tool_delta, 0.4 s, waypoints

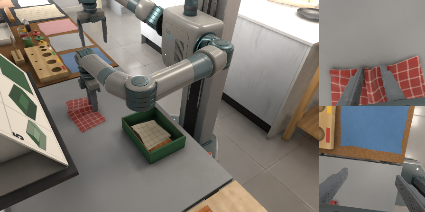R -323 587 1234, 0 100 0, 84 0 54, 110. L -281 755 898, 0 100 0, 53 0 -85, 38. Base. Camera 1549, 3 64 77, 100 -4 0

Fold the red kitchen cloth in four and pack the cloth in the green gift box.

R500500500501500499500 L500500502500501500488 B500500500
